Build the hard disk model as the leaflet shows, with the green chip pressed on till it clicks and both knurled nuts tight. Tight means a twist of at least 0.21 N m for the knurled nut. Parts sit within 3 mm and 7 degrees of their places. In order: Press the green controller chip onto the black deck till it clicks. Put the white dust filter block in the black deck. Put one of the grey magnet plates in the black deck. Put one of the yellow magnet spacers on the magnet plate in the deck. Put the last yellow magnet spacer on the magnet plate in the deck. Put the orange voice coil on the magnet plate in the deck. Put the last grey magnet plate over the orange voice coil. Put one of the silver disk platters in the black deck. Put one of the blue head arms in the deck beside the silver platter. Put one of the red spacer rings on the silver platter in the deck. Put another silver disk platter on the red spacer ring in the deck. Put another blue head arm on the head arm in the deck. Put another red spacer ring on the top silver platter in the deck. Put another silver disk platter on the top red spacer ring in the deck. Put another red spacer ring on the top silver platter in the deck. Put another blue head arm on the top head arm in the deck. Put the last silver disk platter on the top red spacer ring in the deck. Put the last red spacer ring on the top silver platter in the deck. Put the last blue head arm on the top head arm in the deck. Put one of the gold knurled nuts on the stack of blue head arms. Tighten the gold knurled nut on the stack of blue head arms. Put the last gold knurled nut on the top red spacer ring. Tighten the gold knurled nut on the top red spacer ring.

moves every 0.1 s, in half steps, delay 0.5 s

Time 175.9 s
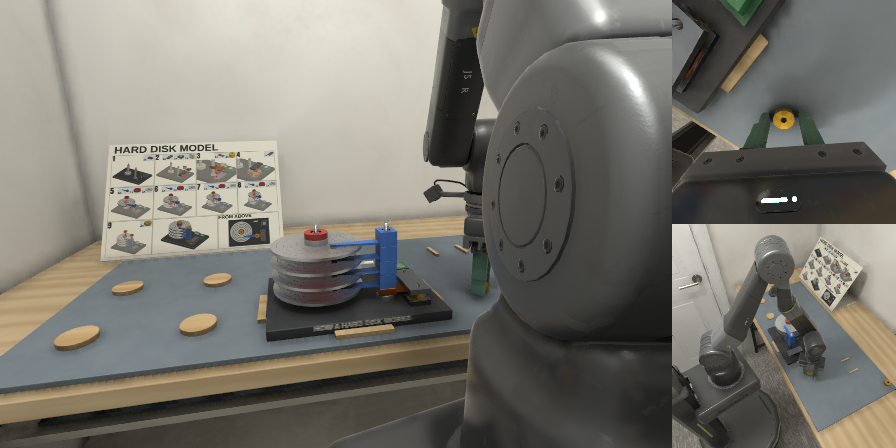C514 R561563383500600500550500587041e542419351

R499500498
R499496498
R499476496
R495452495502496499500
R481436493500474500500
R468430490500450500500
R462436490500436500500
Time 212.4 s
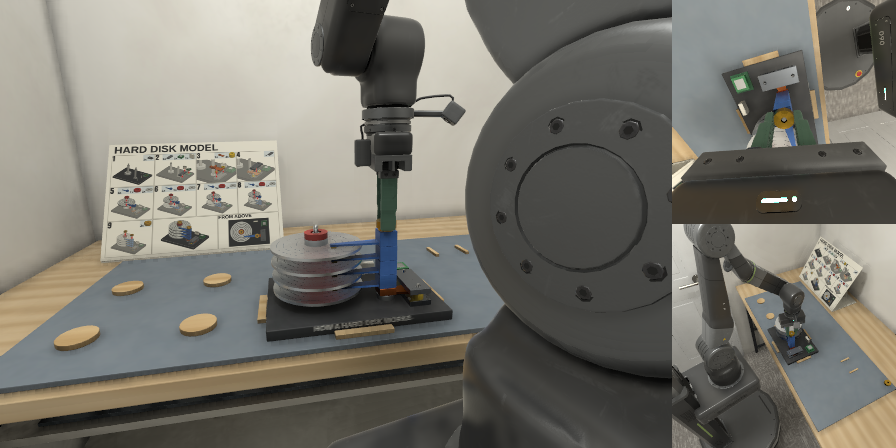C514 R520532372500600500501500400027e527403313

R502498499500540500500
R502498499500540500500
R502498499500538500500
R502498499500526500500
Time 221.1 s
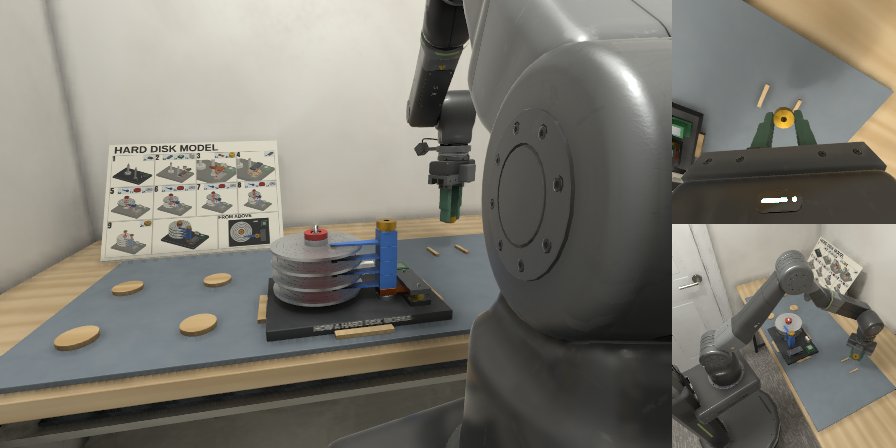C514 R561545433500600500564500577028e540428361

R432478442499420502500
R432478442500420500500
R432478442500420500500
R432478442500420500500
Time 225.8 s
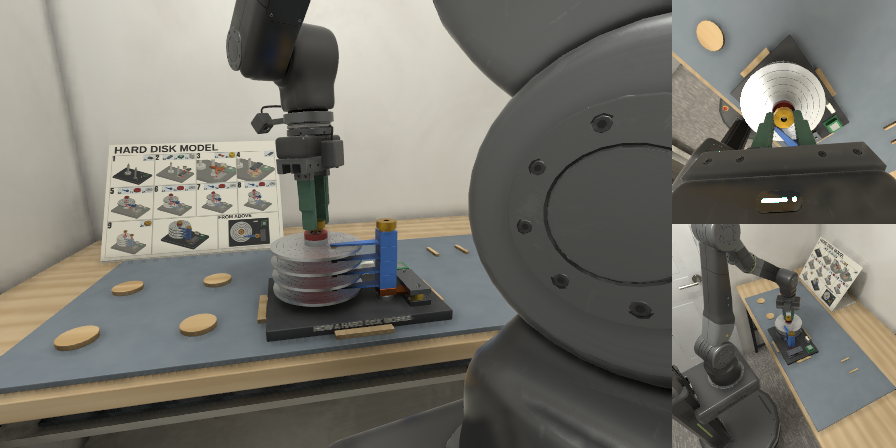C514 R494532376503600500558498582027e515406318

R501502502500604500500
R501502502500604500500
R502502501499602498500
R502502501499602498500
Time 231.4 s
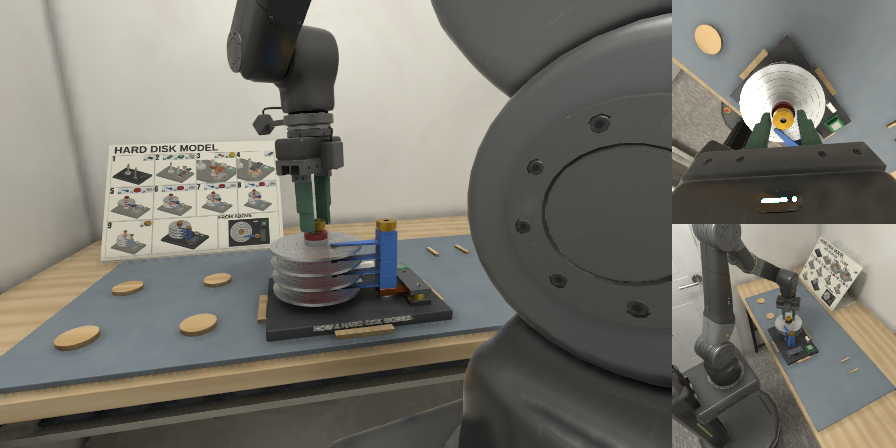C514 R494533376502600501527498596037e515406318

R499498498501396502500
R500498500501396502500
R502500499500394500500
R500500500500396500500
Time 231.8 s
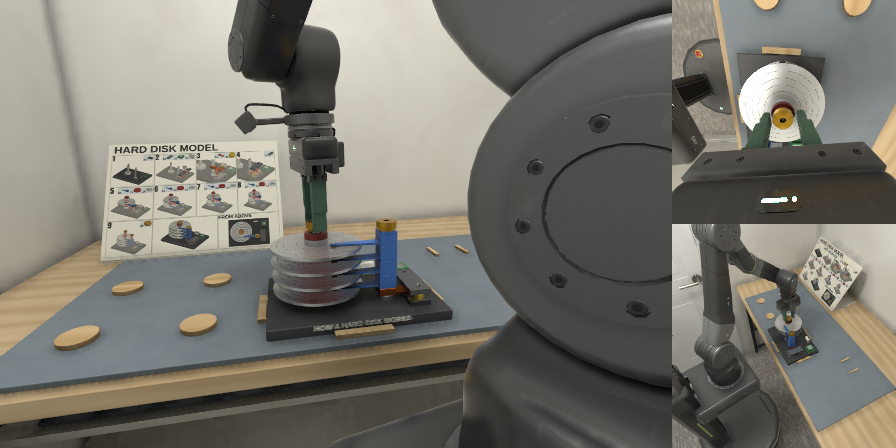C514 R494533377501600502451498587037e515405317

R499500498500422500500
R501498498500464500500
hold
hold
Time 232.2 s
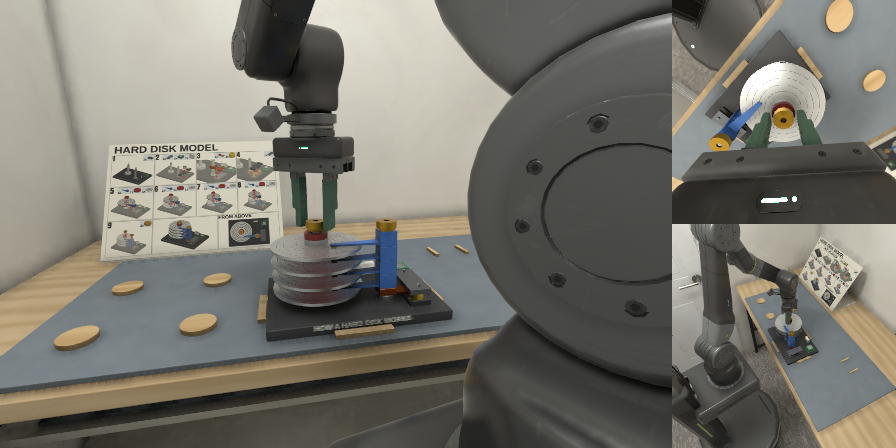C514 R494533377499600502404498527037e516405317

R500500500500502500479
hold
hold
hold
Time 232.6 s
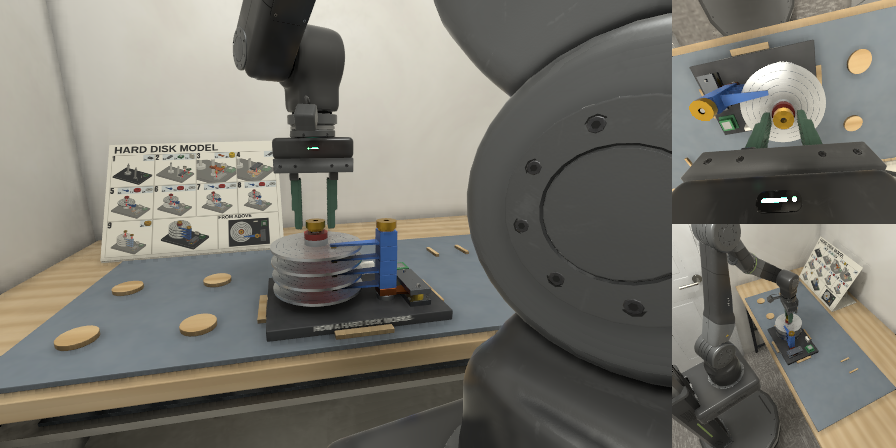C514 R494533376498600501400498492037e516405317

hold
hold
hold
R501498498501526502500
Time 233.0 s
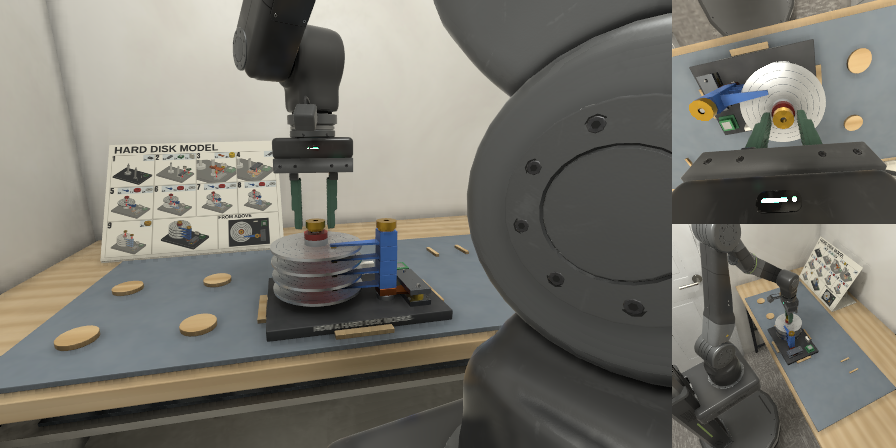C514 R493533377498600501400498493034e516405317

R501498498501568502500
R502498499500596500500
R502500499500604500500
R502498499502606499500
R500498500502606499500
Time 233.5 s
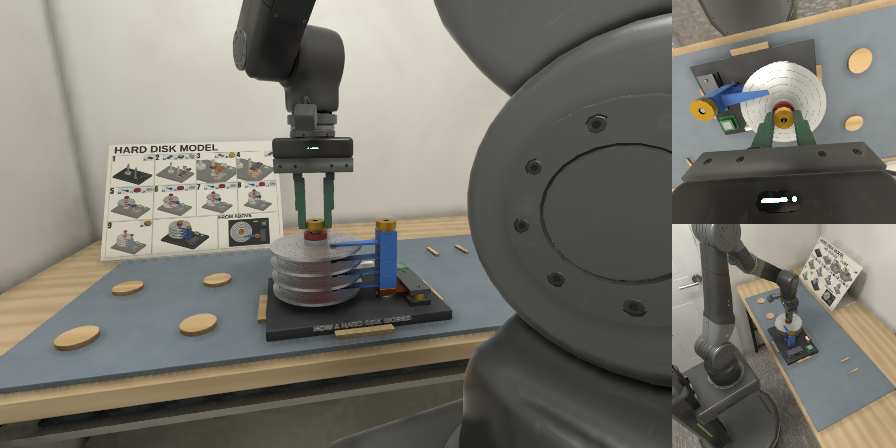C514 R494533377498600502400498500027e516405317

R500498500500604500500
R500498500500604500500
R500498500502606499500
R500498500502606499500
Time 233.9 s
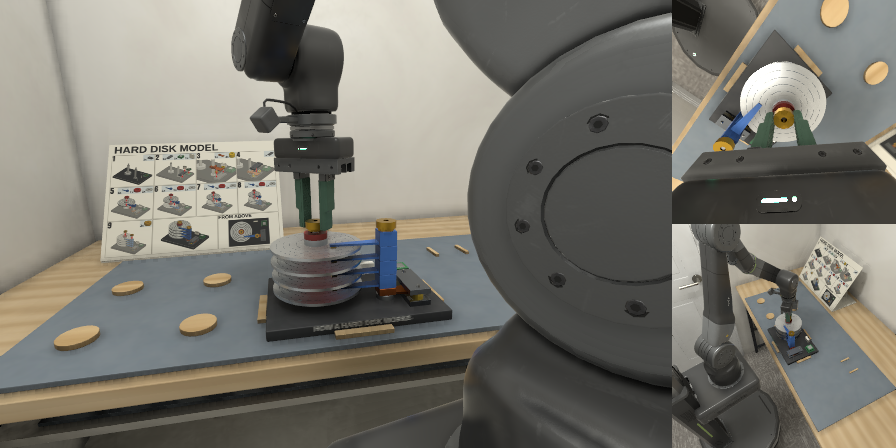C514 R494533377500600503427498568027e516405317

R500498500500604500500
R500500500500604500500
R501498502502606499500
R501498502502606499500
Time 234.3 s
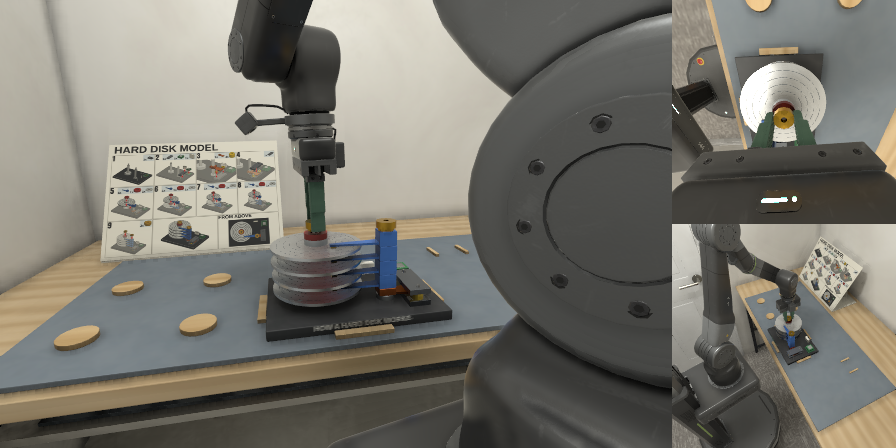C514 R494533376502600502497498600027e515406317

R501498502500604500500
R501498502500604500500
R501498502502606499500
R502498501502606499500
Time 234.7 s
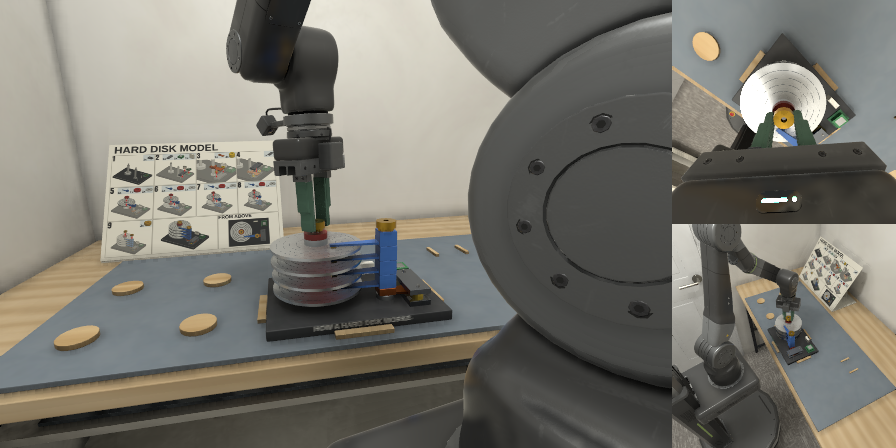C514 R494533376503600500568498573027e515406318

R502498501499606498500
R502498501499604498500
R502500501501604498500
R502500501501606498500
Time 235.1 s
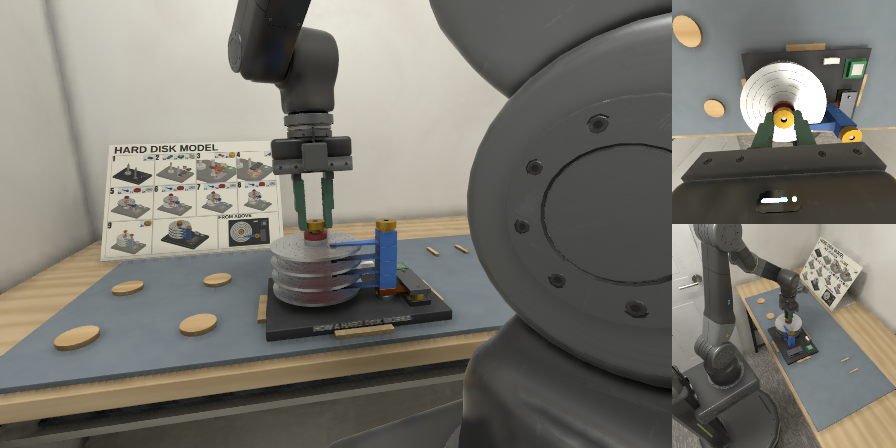C514 R494533376502600498600498503027e515406319

R502500501499606498500
R502498501500604500500
R504498501500604500500
R504498501500606500500
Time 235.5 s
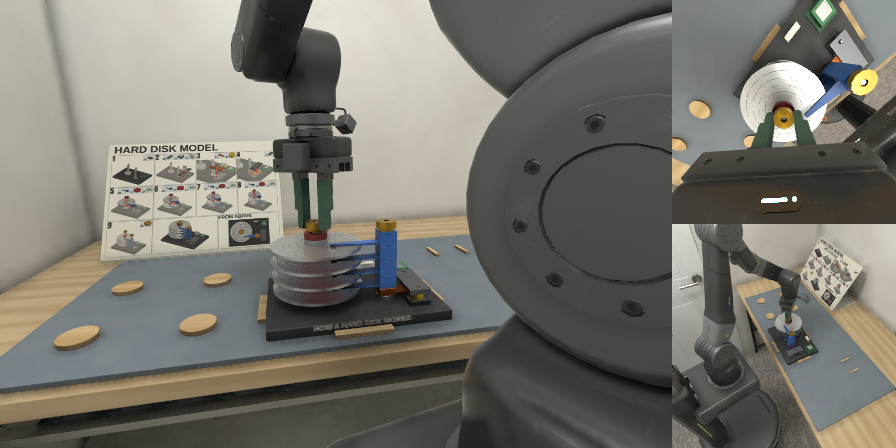C514 R493533376500600497573498431027e515406319

R504498499499606498500
R504498499499604498500
R504498499500578500500
R504498499500536500500
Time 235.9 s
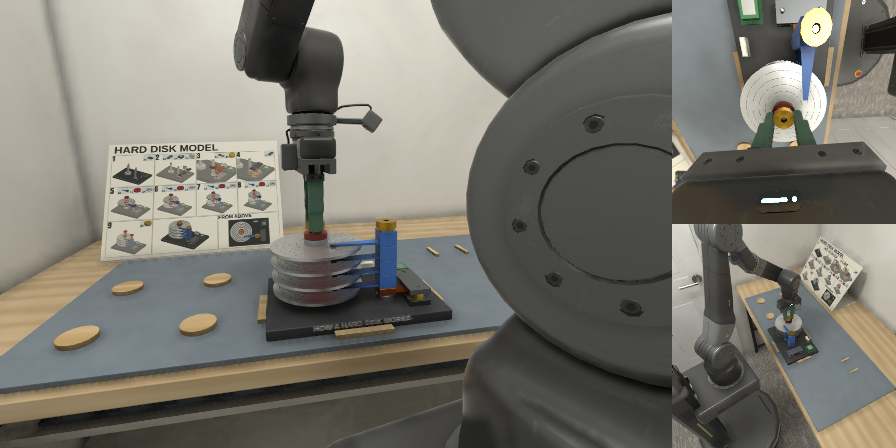C514 R493533376498600498503498400027e516406319

hold
hold
R503498497500500500515
R503498497500500500510
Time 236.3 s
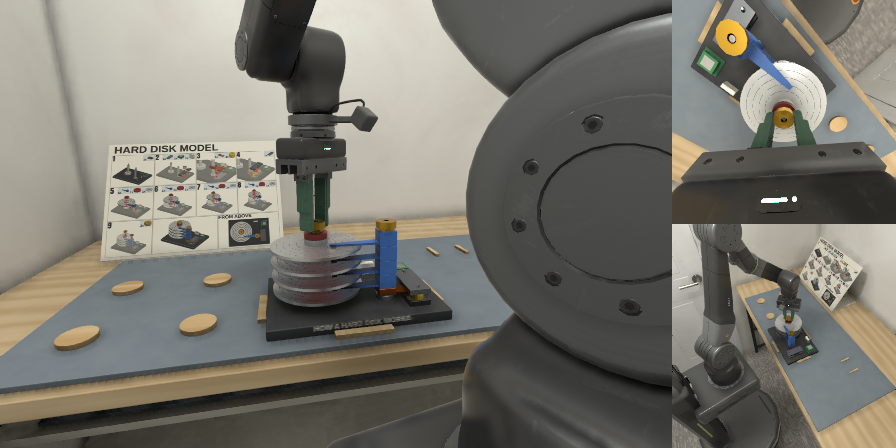C514 R493533376497600500437498423027e516406318

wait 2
R502498499
hold
R500500500500490500500
R501500498500452500500
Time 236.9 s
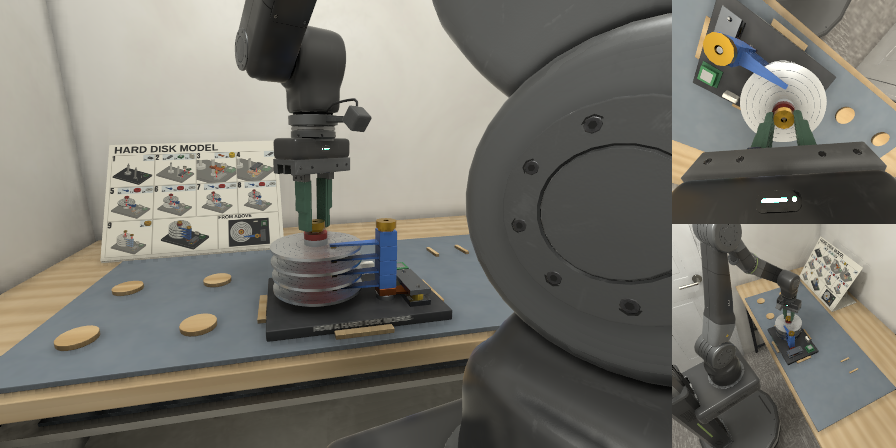C514 R493533376497600500433498425028e516405318

R501500498500414500500
R501498498500398500500
R501498498500396500500
R501498498500394500500
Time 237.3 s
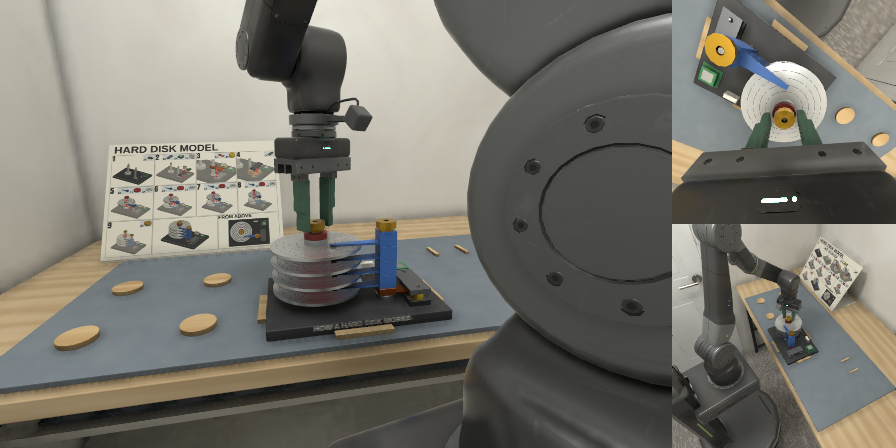C514 R493533377497600500434498425037e516406318

R502500499500394500500
R502500499500396500500
R502498499500396500500
R501498498500396500500
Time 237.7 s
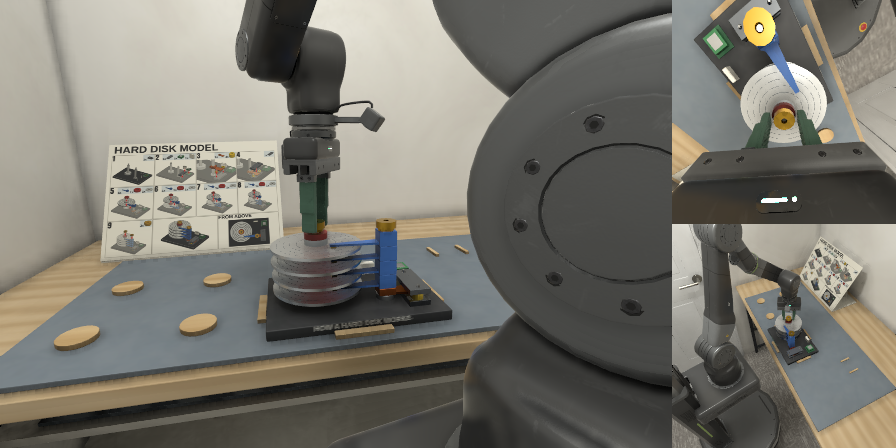C514 R494533376498600498491498400037e516406318

R501500498500396500500
R502500499500396500500
R502498499500396500500
R502498499500396500500
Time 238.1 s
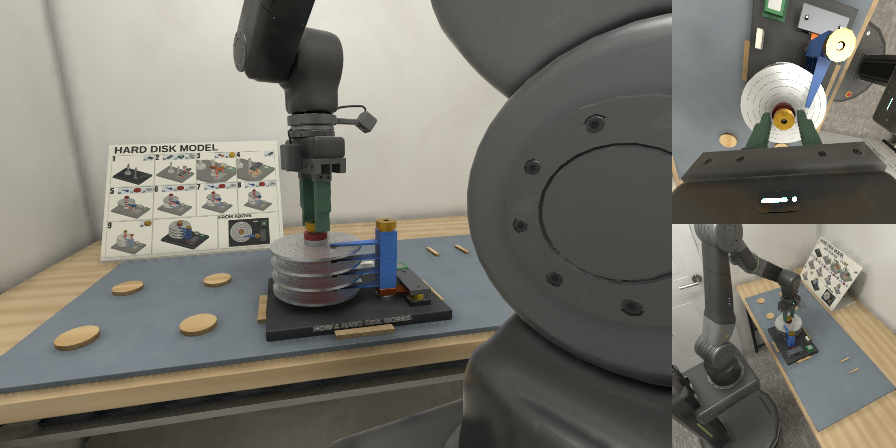C514 R494533376500600497564498423037e515406319

R500498500500394500500
R500500500500394500500
R502500499500396500500
R502498499500396500500
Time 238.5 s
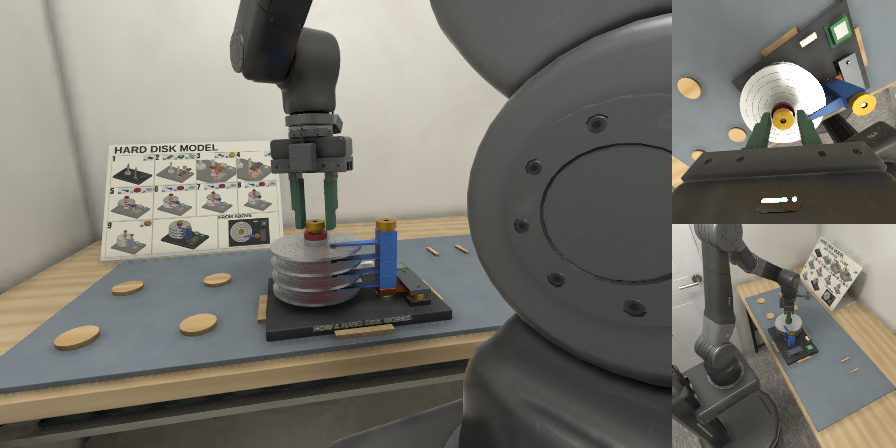C514 R494533376502600498600498491037e515406319

R500498500500396500500
R500498500500396500500
R500500500500396500500
R501500498500396500500
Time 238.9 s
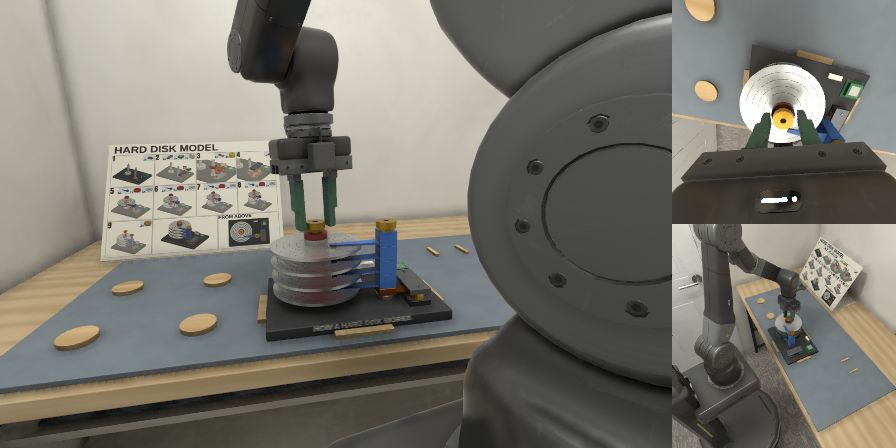C514 R494533376503600500577498564037e515406318

R501498498500396500500
R499498498500396500500
R500500500500394500500
R500500500500394500500
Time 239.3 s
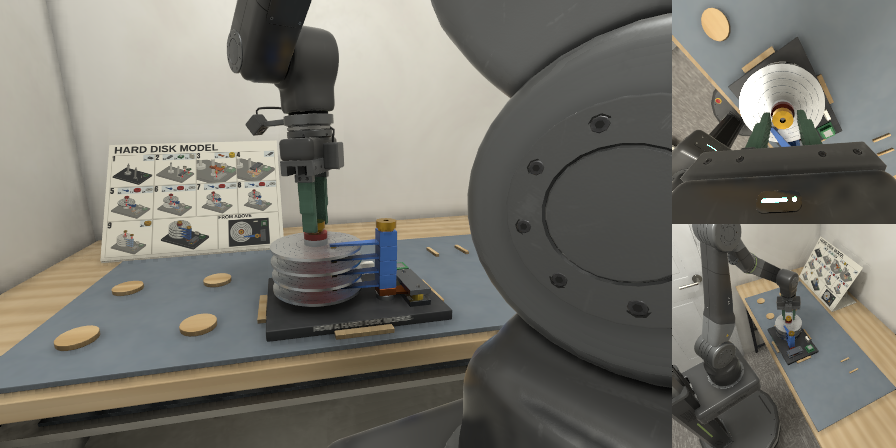C514 R494533377502600502509498600037e515406318

R499498498501396502500
R499498498501396502500
R501498498500406500500
R502500499500444500500
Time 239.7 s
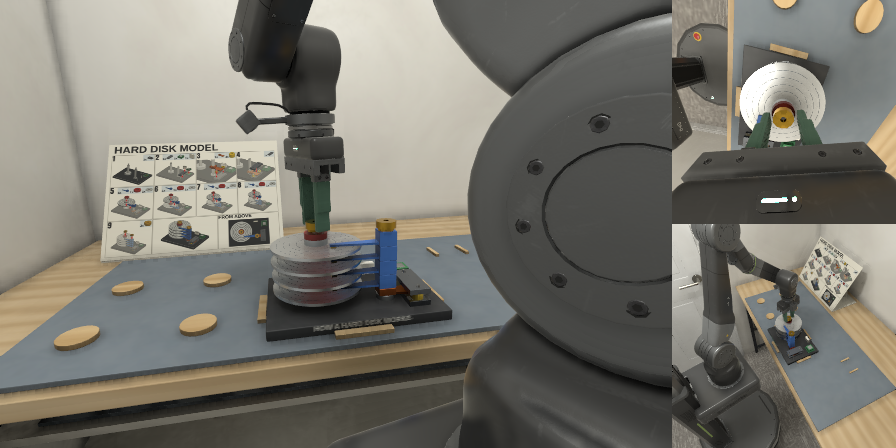C514 R494533377501600503436498577037e516405317

R502500499500480500500
hold
hold
R500498500500502500479
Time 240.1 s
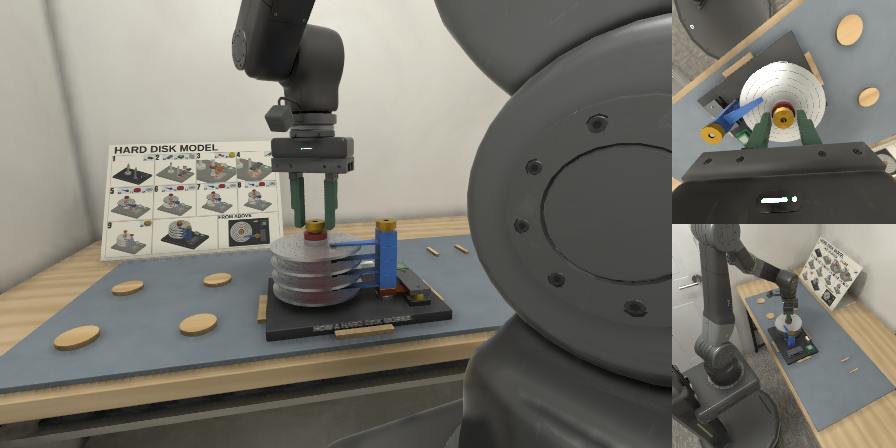C514 R493533377498600502401498510037e516405317

hold
hold
R501500498
hold
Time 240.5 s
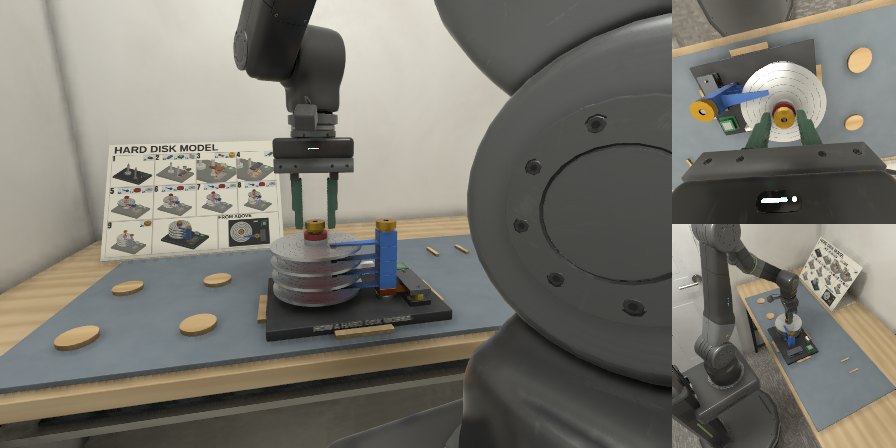C514 R494533377498600502400498493037e516405317

hold
R501500498500510500500
R501500498500546500500
R501500498500584500500
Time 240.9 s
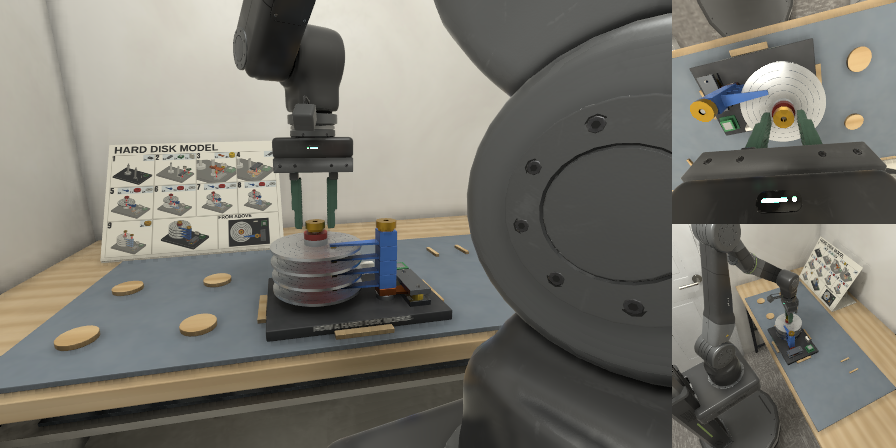C514 R493533377498600502400498494027e516405317

R501500498500602500500
R501500498500604500500
R501500498500604500500
R500500500500604500500
